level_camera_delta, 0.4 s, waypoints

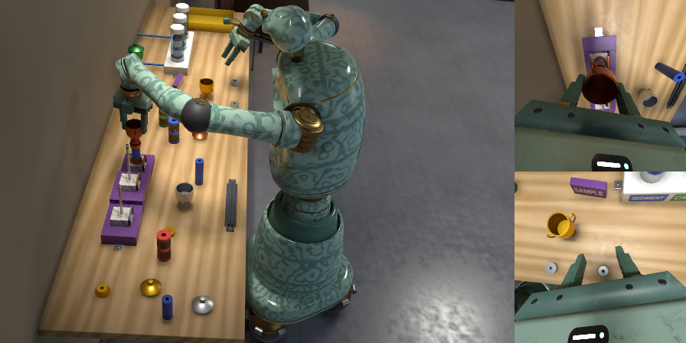R -26 1142 2101, -49 86 -13, -26 0 97, 54. L -295 1078 1492, 0 100 -1, 96 0 -28, 55. Base. Camera 1259, 6 63 77, 100 -9 0

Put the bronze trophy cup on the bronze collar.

R500500501500499499500 L499501500501604499490 B500500500
